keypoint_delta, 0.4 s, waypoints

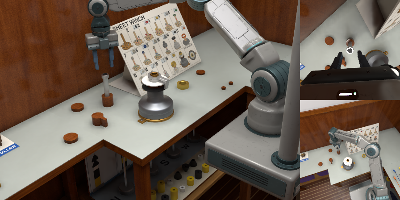R -197 637 1420, -1 100 -1, 95 1 32, 45. Base. Camera 806, -2 49 87, 100 4 0

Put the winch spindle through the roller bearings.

R501533501498500500498501500 B500500500
